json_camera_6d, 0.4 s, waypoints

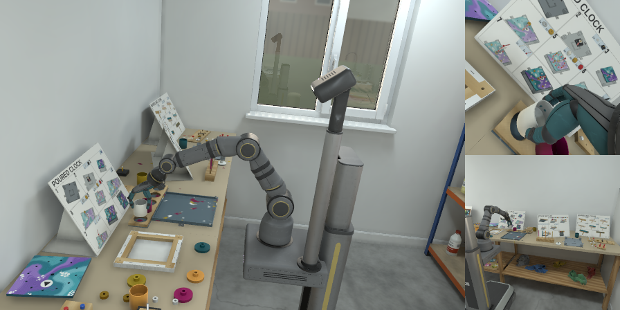R -367 203 1489, -8 93 34, -100 -9 1, 44, tips 13 11 104, 17 68 105, 3 68 105. Base. Camera 1625, 9 -94 -34
{"arm": {"position": [-0.367, 0.203, 1.489], "rotation": [-0.043, 0.342, -0.939, -0.995, -0.094, 0.011], "gripper": 0.044, "thumb": [0.013, 0.011, 0.104], "index": [0.017, 0.068, 0.105], "middle": [0.003, 0.068, 0.105]}, "base": [0.000, 0.000, 0.000]}

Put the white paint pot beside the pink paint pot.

{"arm": {"position": [-0.367, 0.205, 1.491], "rotation": [-0.044, 0.341, -0.939, -0.995, -0.096, 0.012], "gripper": 0.029, "thumb": [0.014, 0.031, 0.100], "index": [0.017, 0.054, 0.103], "middle": [0.003, 0.059, 0.103]}, "base": [0.000, 0.000, 0.000]}
